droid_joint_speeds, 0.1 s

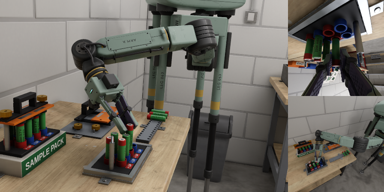R joints 15 109 109 77 110 105 61, 766 -359 888, 63 45 -63, -58 82 1, 17. Torso joints 580. Base. Camera 1518 -432 1165, -96 15 -25, 14 99 6

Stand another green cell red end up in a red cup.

[0.00, -0.03, 0.02, 0.01, 0.01, -0.02, -0.02, 0.92, 0.000, 0.000, 0.000, 0.00]
